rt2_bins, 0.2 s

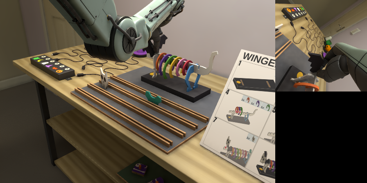R 589 515 150, 30 18 -94, -20 97 13, 0, tips 18 48 148, 22 67 150, 8 54 76, -13 52 67. Base. Camera 108 -402 464, 36 82 -44, 91 -41 -1

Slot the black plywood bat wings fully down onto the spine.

0 128 128 129 128 136 133 255 125 118 131 126 138 131 128 128 128 128 128 128 128 128 128
